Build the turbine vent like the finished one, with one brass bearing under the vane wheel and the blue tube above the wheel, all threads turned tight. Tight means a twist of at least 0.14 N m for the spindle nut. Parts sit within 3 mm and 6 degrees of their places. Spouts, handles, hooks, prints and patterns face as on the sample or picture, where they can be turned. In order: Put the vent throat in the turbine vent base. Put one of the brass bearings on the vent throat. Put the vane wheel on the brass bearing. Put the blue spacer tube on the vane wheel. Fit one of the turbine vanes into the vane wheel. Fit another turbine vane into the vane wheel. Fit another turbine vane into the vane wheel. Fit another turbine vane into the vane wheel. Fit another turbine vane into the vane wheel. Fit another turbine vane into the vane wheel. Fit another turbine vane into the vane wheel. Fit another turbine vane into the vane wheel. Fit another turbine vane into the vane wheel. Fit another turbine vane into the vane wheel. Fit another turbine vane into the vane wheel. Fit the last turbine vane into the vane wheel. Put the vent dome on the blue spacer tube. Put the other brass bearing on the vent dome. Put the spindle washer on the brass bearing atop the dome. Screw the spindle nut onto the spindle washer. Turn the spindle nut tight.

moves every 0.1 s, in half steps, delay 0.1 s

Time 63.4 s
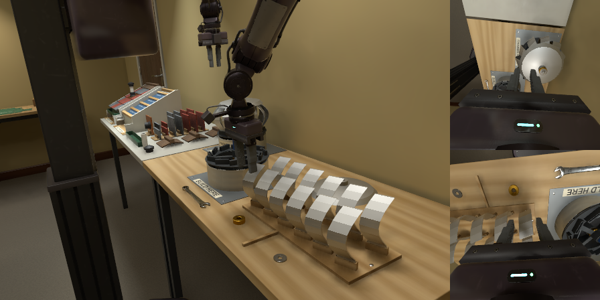C517 R508577453504600505453498588046e529470389 L488515599500600500589500547022e417426590

R502560501500500500475
R500544500
R498526499
R498512499
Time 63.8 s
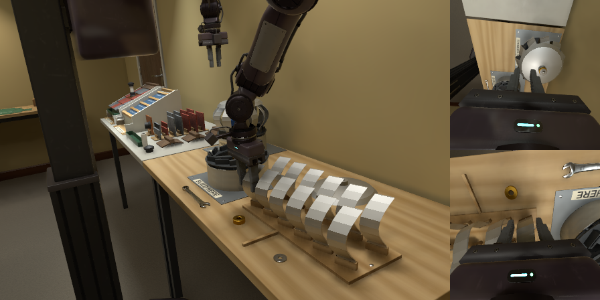C517 R509589453504600504453498588046e529475393 L488515599500600500589500547022e417426590

hold
hold
hold
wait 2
R498488499
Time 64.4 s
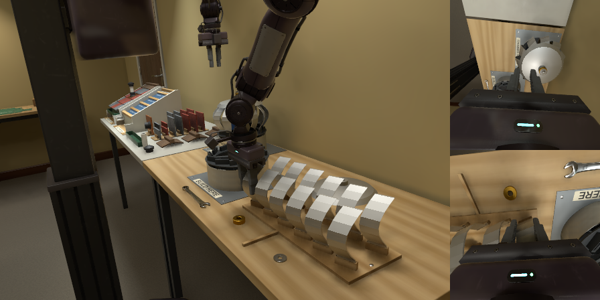C517 R509590453504600504453498588034e529475393 L488515599500600500589500547022e417426590

R497474498
R497456498
R496442502500494500500e506470492
R494444518498476499500
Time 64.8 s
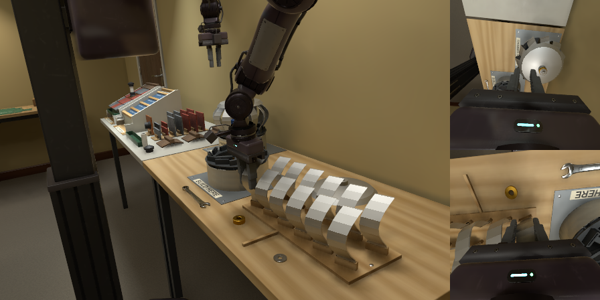C517 R508583453504600505453498588034e529471390 L488515599500600500589500547022e417426590

R489454534497456500500
R484458546494444501500
R482458552494438501500e528482575
R483456555496434502500
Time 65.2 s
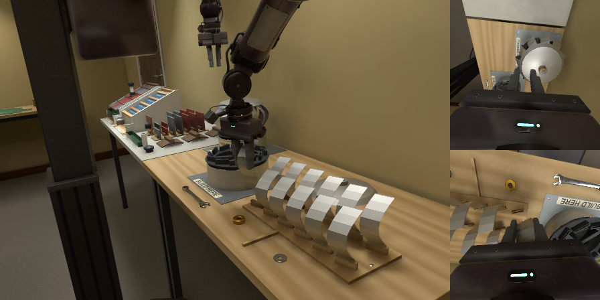C517 R506572461502600503425500567034e534467402 L488515599500600500589500547022e417426590

R482456552496434502500
R484458551497436500500
R484462553497440500500
R488480554499456502500e505484569
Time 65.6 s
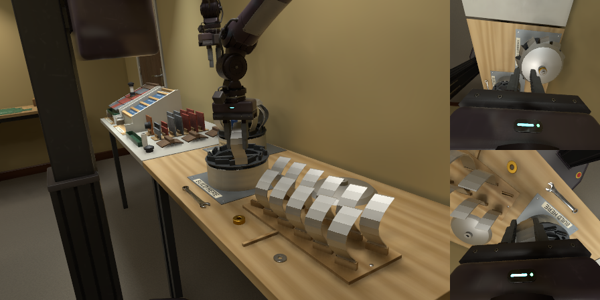C517 R503563473500600501403500522034e537463417 L488515599500600500589500547022e417426590

R494500554499474502500
R498510542500488500500
R499512524
R498506509
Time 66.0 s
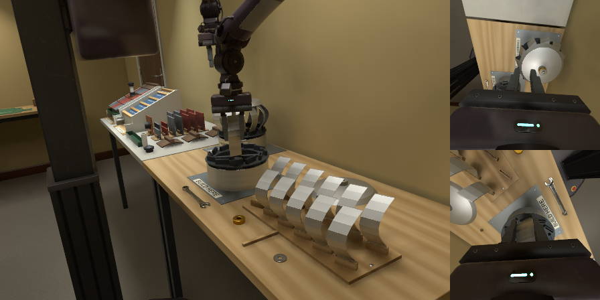C517 R501563484500600500400500504034e537463428 L488515600500600499588500547022e417426590

hold
hold
R500500497
hold
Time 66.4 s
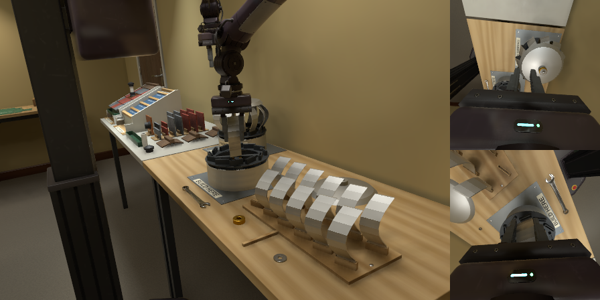C517 R501564485500600500400500505034e537463428 L488515599500600500589500547022e417426590

hold
hold
R498502496
R499506494
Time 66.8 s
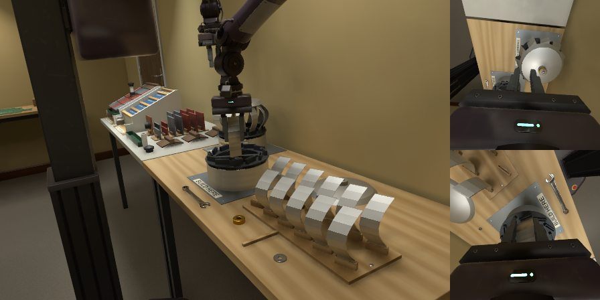C517 R502564485500600500400500505034e537464428 L488515599500600499588501547022e417426590

R499510494
R500510497
R498508499500498500500
R498508499
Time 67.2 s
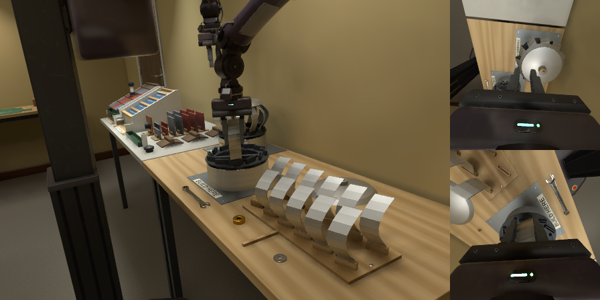C517 R502566485500600500400500505034e537465428 L488515599500600500589500547022e417426590

R500510497
R500510497
R500508497
R500508497
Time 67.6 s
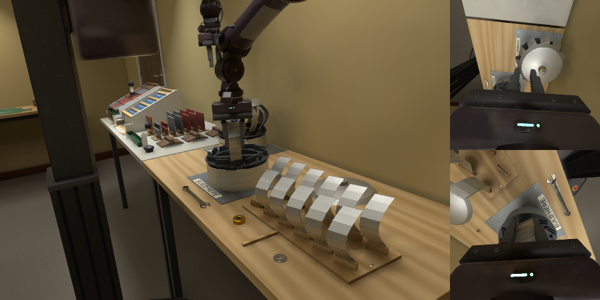C517 R502568485500600500400500504034e536466428 L488515599500600499588500547022e417426590

R500510497
R497508498
R497504498
hold
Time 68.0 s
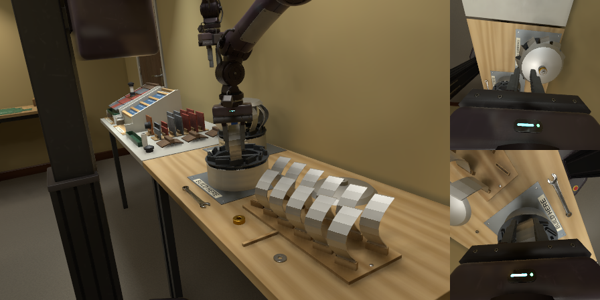C517 R501570485500600500400500504034e536467429 L488515599500600499589500547022e417426590

hold
R492498497502510501500
R486498499502518501500
R477498500499524502500
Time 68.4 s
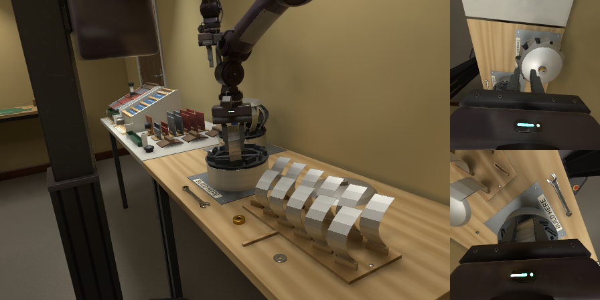C517 R500570485499600501400499509034e536468428 L488515599500600499589500547022e417426590

R470498502499530502500
R468500506500532500500
R469500507500532500500e494512521
R470498510500532500500e494512521
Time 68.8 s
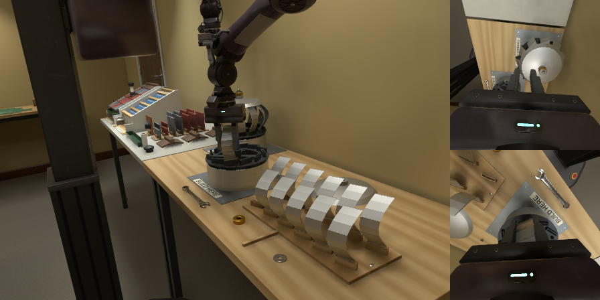C517 R494570486499600500405499531034e535472432 L488515599500600499589500547022e417426590

R473498509500530500500e492514519
R475500509502526501500e493512515
R482500507502520501510
R490498503500512500508
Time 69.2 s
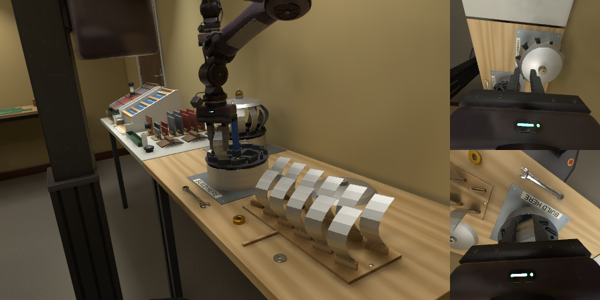C517 R489570489499600501414499551034e533474436 L488515599500600499588500547022e417426590

hold
hold
hold
hold
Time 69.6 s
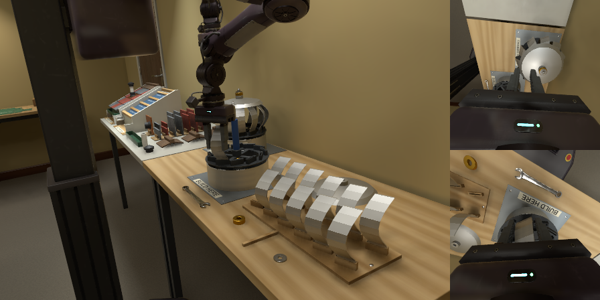C517 R488570489499600500416499554043e533475436 L488515599500600499589500547022e417426590

hold
hold
R498488499
R498472499
R500448497500500500503e510466500
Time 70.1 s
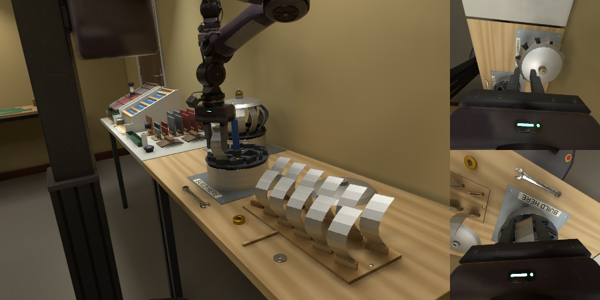C517 R488568489499600500416499554042e534473436 L488515599500600499589500547022e417426590

R498430496e513436510
R498430496e511426511
R501444496e507434508
R510466490500504500500e506460489
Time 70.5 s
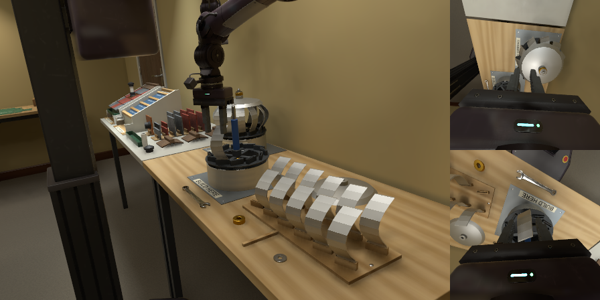C517 R488554489499600501416499554045e536459438 L488515599500600499589500547022e417426590

R523486480500510500500e509480469
R545500464501518498500
R566510450502524497503
R578524442504530498500
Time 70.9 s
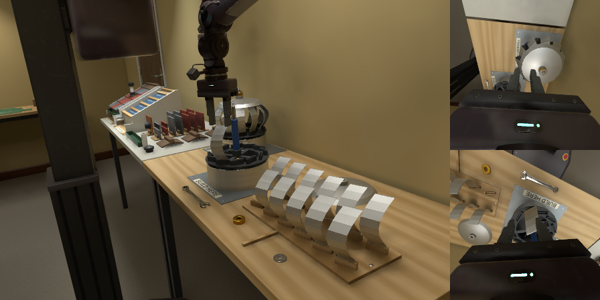C517 R496552484500600501422500562045e538456426 L488515600500600499589500547022e417426590

R582544437504532498500
R583554438504534498500e491514404
R581556441504532498500e484514419
R570550448502528497500e485514438
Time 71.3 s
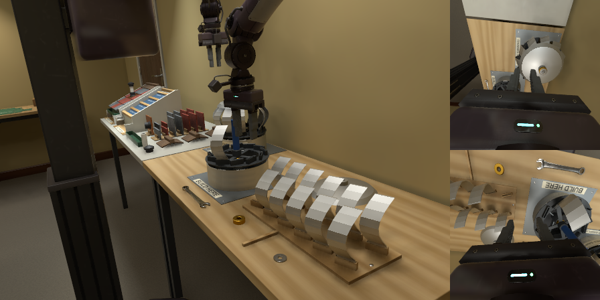C517 R514562471502600504439498580048e536460404 L488515599500600500589500547022e417426590

R557542456501522498500e487512455
R542528469501516498500e492506468
R525516481501510498500
R509506492
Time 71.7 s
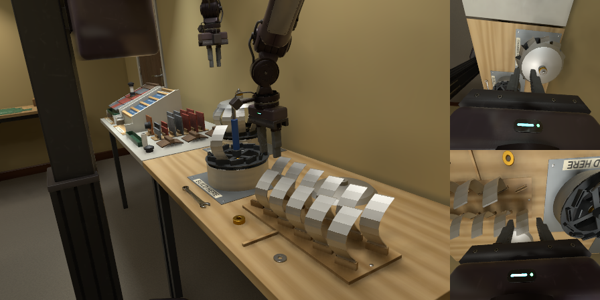C517 R526570462503600504452498588048e533461396 L488515599500600500588500547022e417426590

hold
hold
hold
hold
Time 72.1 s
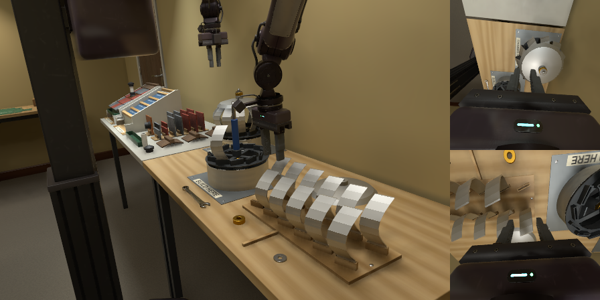C517 R527571462504600504453498588048e533461396 L488515599500600500589500547022e417426590

R498500499
R497500500
hold
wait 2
R498508499
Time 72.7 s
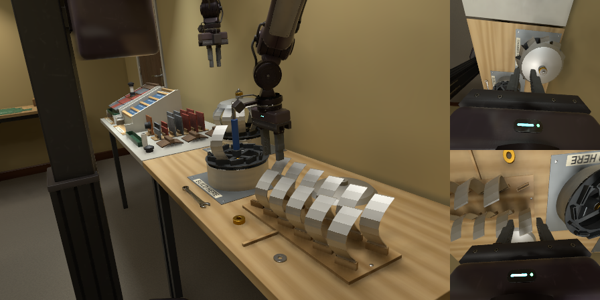C517 R527571462504600504453498588048e533462397 L488515599500600500589500547022e417426590

R500520500500502500500
R500540500
R502556501
R502562501
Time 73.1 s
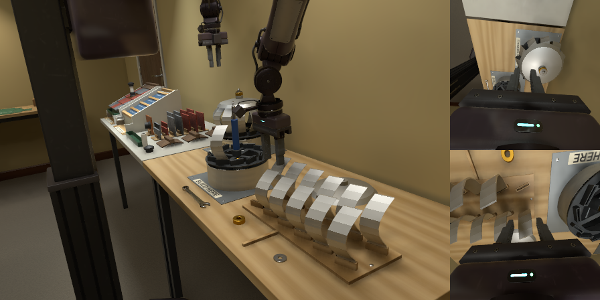C517 R527578462504600504454498589048e534466399 L488515599500600500589500547022e417426590

R502560501501500498474e502528524
R500544500
R498526499
R498512499
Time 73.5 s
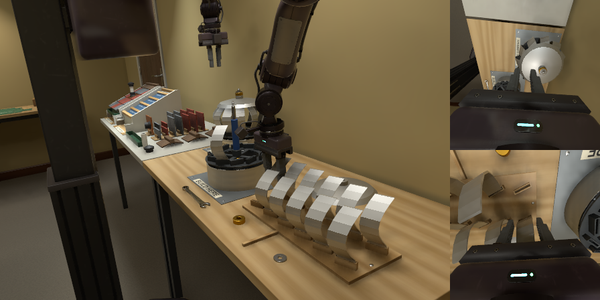C517 R527589463504600504454498589038e534471403 L488515599500600500589500547022e417426590

R498502499502500501500
hold
hold
hold
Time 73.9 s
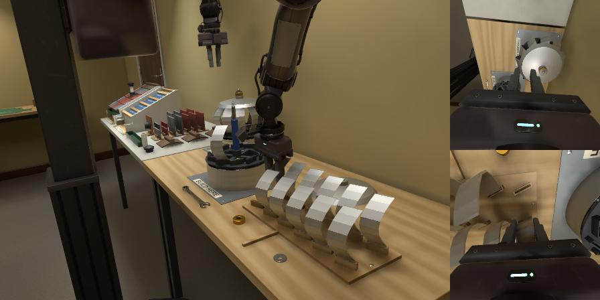C517 R527589463504600504454498589034e534471403 L488515599500600500589500547022e417426590

hold
R498492499
R497476498
R496454499500498500500
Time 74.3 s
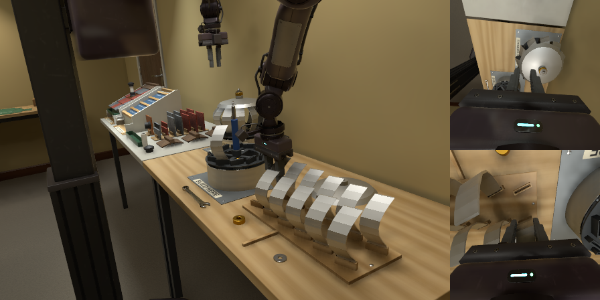C517 R527587463504600505454498589034e534470402 L489515599500600500589501547022e417426590

R492442501500492500500
R477446510498476499500e508470506
R461456521496458499500e514474528
R451458528494442501500e514478544
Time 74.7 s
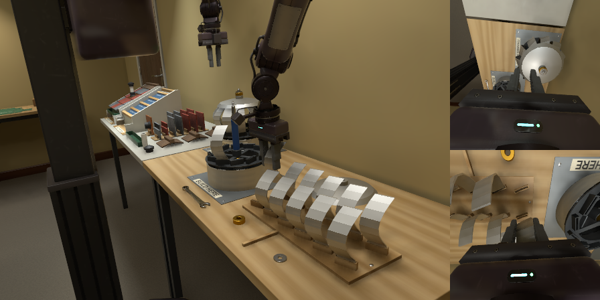C517 R523576465504600504438499579034e535464403 L488515599500600500588500547022e417426590

R446456531494434501500e513480548
R443454532496434502500e511478551
R441454530496434502500e507478559
R444456530497434500500e506476561
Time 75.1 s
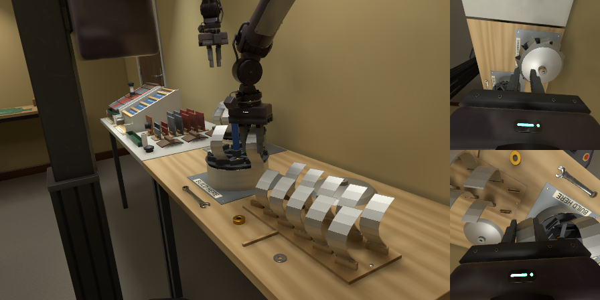C517 R511566473501600502408500538034e537459414 L488515599500600500589500547022e417426590

R448464531496440502500e505480562
R463482537499456502500e499492560
R479500544499474502500e497502559
R491510538500488500500e497506546
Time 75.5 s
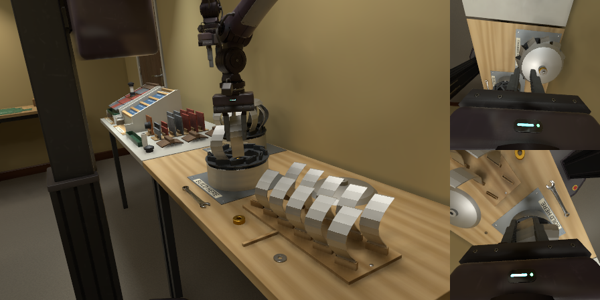C517 R502562481500600500400500504034e538457427 L488515599500600500589500547022e417426590

R498512526
R500508510
hold
hold
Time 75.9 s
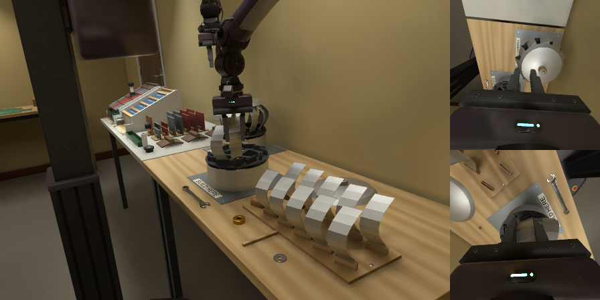C517 R502564485500600500400500503034e537458431 L488515599500600500589500547022e417426590

hold
hold
hold
hold
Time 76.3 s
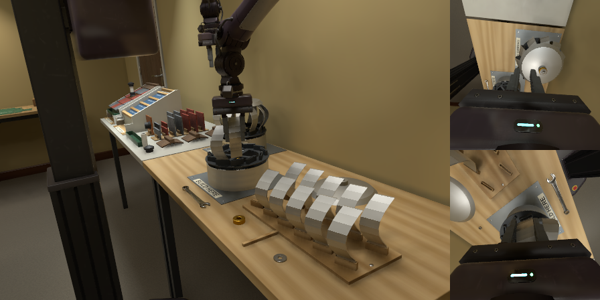C517 R502564485500600500400500503034e537458431 L488515599500600499588500547022e417426590

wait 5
R501498496
hold
hold
hold
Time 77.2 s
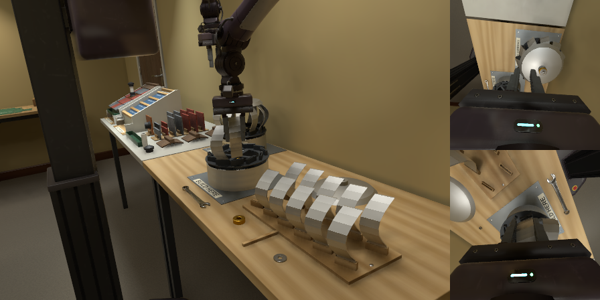C517 R502564485500600500400500503034e537458430 L488515599500600499589500547022e417426590

R497502498
R498506496
R498508496
R498510496
R498510496
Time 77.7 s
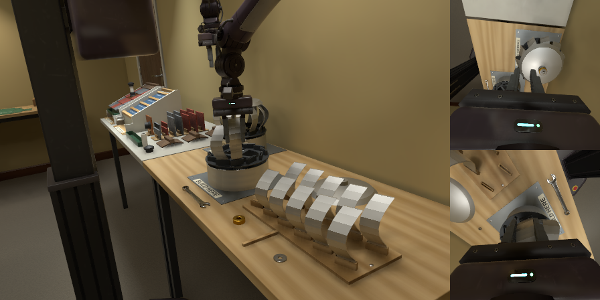C517 R502565485500600500400500503034e537459431 L488515599500600499589500547022e417426590

R500510497
R500510497
R500510497499500502500
R500510497
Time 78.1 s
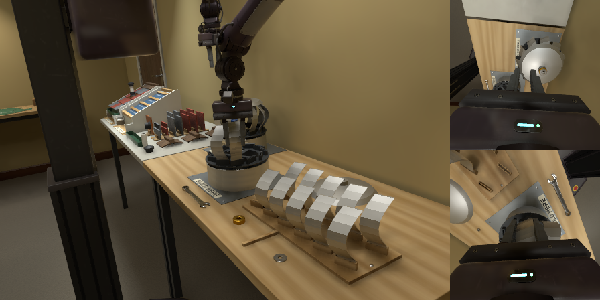C517 R502568485500600501400500503034e537461431 L488515599500600499589500547022e417426590

R500510497
R500506497
R500502497
hold
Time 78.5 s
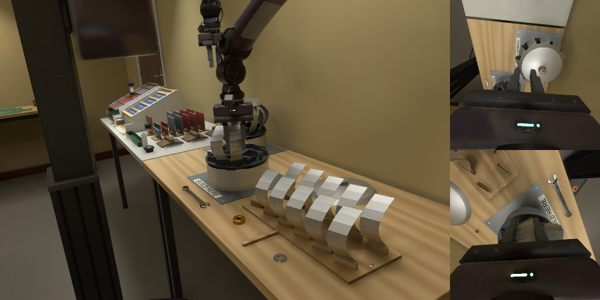C517 R502570485499600500400499503034e537462431 L488515599500600499589500547022e417426590

hold
R491500495500508500500
R482498497501518498500
R473498499498526499500
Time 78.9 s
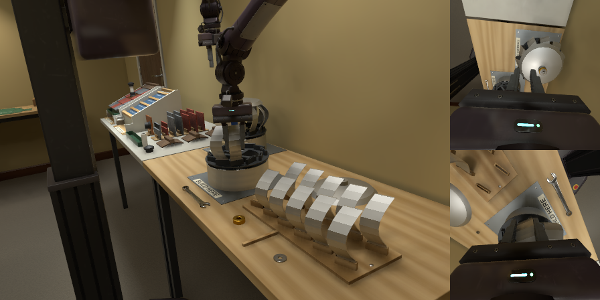C517 R501570485500600501400500510034e537463431 L488515599500600499589500547022e417426590

R469498501498530499500
R469500504500532500500
R468500506502532501500
R469498507502532501500e492512519
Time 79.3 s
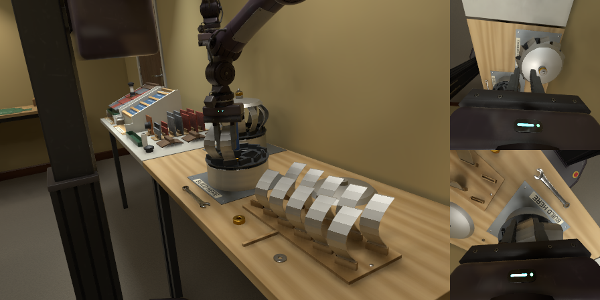C517 R494570486501600500406500533034e535467435 L488515599500600499588500547022e417426590

R471500508500532500500
R475500509500528500500
R481500505500520500510
R489498501500512500508
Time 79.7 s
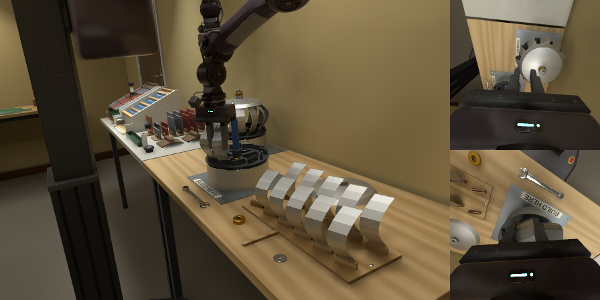C517 R489570489501600500415501552034e534470439 L488515600500600499589500547022e417426590

hold
hold
R500500497
hold
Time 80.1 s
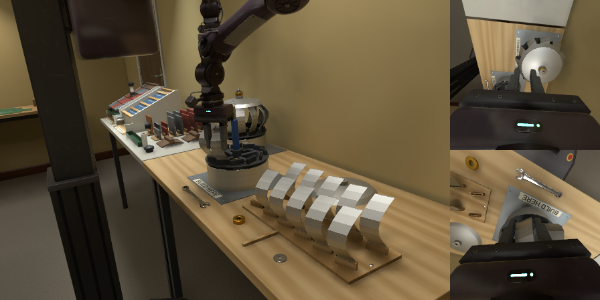C517 R488570488501600500416501554042e534470439 L488515599500600500589500547022e417426590

hold
hold
R500486497502500501503
R500472497
R500450497500500500500
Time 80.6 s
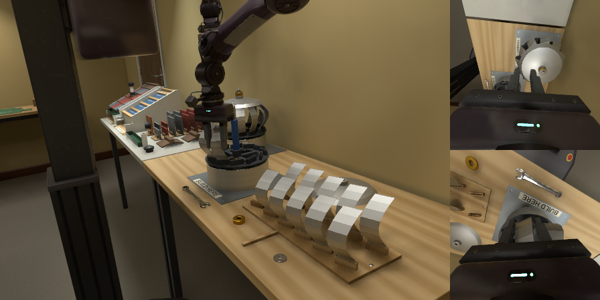C517 R488568489500600500416500554042e534468438 L488515600500600499589500547022e417426590

R500432497e506458502
R498430499e507438508
R498442496e506436505
R504466488500502500500
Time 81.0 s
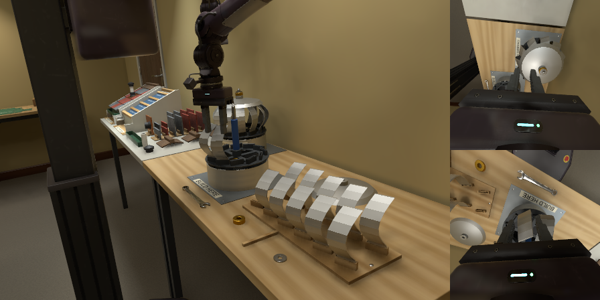C517 R488554489500600500416500554045e535457439 L488515599500600499589500547022e417426590

R510490477500506500500
R521508456501512498500
R532520436501518498503
R542530419503522500500
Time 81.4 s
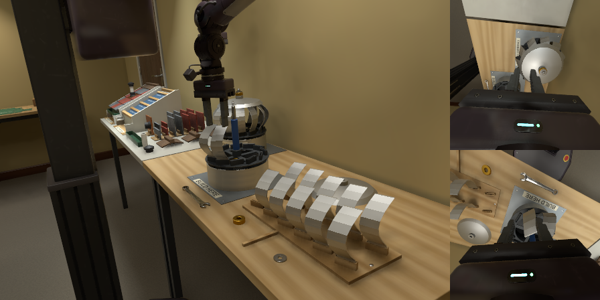C517 R492553482501600501419500559045e537457429 L488515600500600499589500547022e417426590

R548536408504526498500e500508379
R550538402504528498500e488504369
R550536402503528500500e468518359
R550536402503528500500e451520354
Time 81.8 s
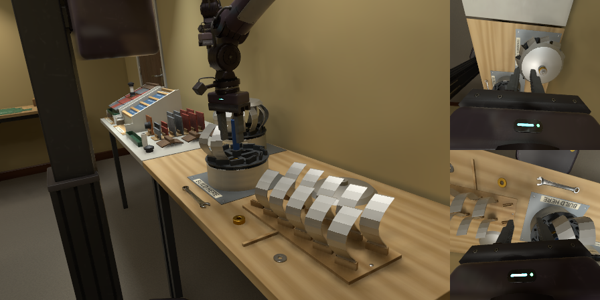C517 R503561462502600503433499574048e534459399 L488515599500600499589500547022e417426590

R549534404504528498500e439508367
R544530417502524497500
R534524433501520498500
R523518457501514498500e463508453
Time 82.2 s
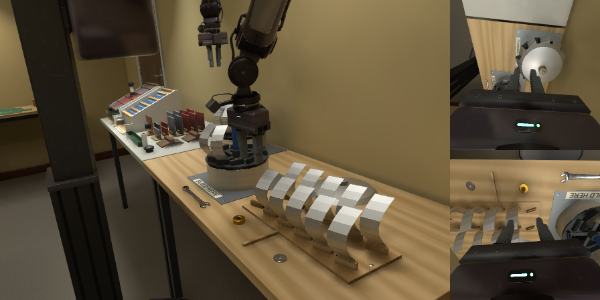C517 R513568443504600504449498586048e522460375 L488515599500600500589500547022e417426590

R510514477
R505508491500502500500
hold
R497498500
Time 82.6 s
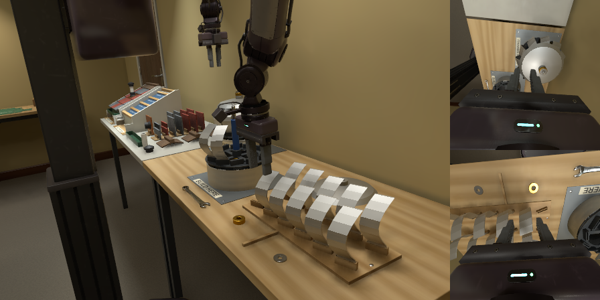C517 R516571438504600505453498588048e519461371 L488515599500600500589500547022e417426590

hold
hold
hold
hold
hold
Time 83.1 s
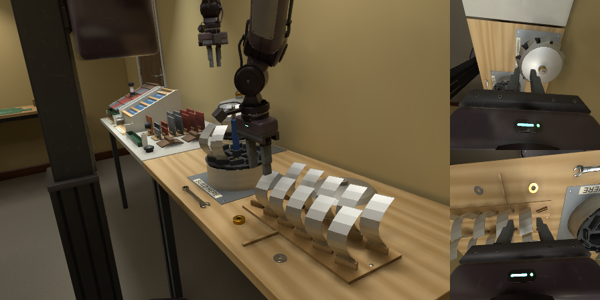C517 R516571439504600505453498588048e519461372 L488515599500600500589500547022e417426590

hold
R499500502
hold
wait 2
R497508498
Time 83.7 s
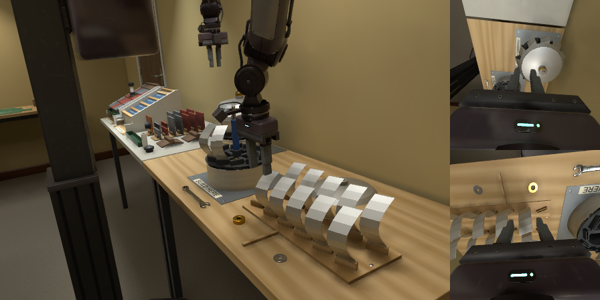C517 R516571439504600505453498588048e519461372 L488515599500600500589500547022e417426590

R497520498500502500500
R497540500
R499556502
R499562502
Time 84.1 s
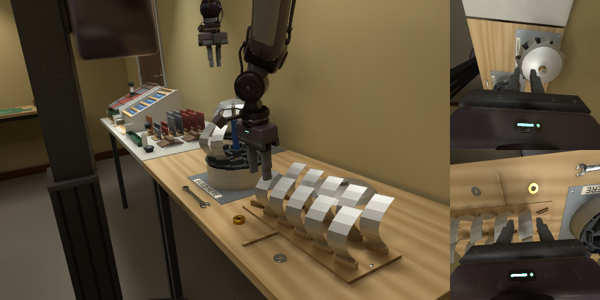C517 R515578439504600504454498589048e521465375 L488515599500600500589500547022e417426590

R502558501501500498474
R500544500
R500526500
R500510500
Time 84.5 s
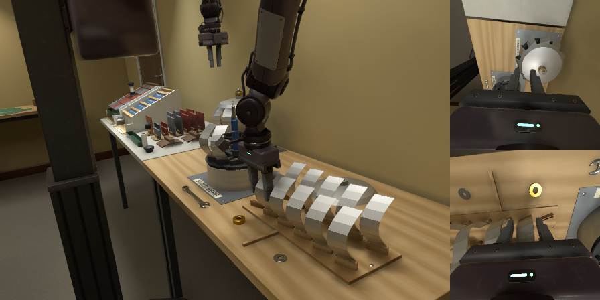C517 R516589439504600505453498588041e523470379 L489515599500600500589500547022e417426590

R497502500
hold
hold
R497490500
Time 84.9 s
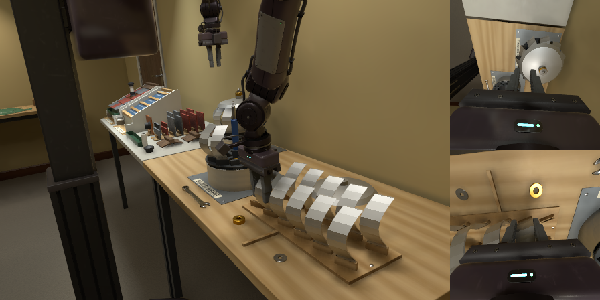C517 R516590439505600505453498588034e523470379 L488515599500600500589500547022e417426590

R497478500
R494464508499492502500e506482499
R488456521499480502500e513482513
R480454542499464502500e523490533
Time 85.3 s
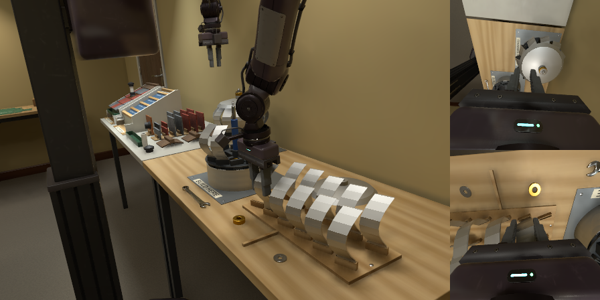C517 R515583442504600505447498585034e524467379 L488515599500600500589500547022e417426590

R475454562497452500500e535496560
R474452573496442499500e543494581
R472448579496436499500
R470448581496434502500
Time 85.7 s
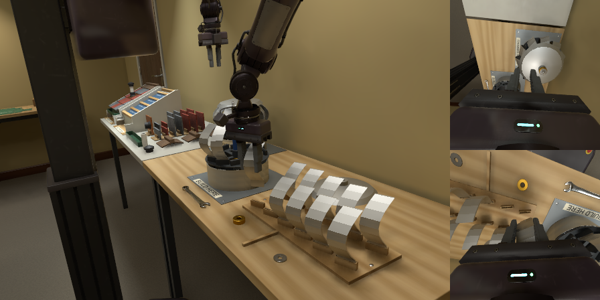C517 R509572457502600503417500555034e532465395 L488515599500600500588501547022e417426590

R470448578496436502500
R472452575497440500500
R475458572499446502500e513476594
R483480565499462502500
